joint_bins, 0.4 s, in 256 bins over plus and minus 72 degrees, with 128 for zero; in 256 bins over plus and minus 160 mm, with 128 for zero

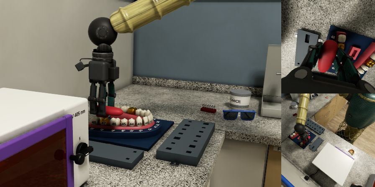R joints 120 14 45 83 -53 -62 26, 844 -19 116, 1 0 -100, 37 -93 0, 46. Torso joints 666. Base. Camera 117 578 380, 67 -71 -23, -72 -69 2

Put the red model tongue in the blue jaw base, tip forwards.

125 138 125 122 126 126 114 82 128 128 128 128
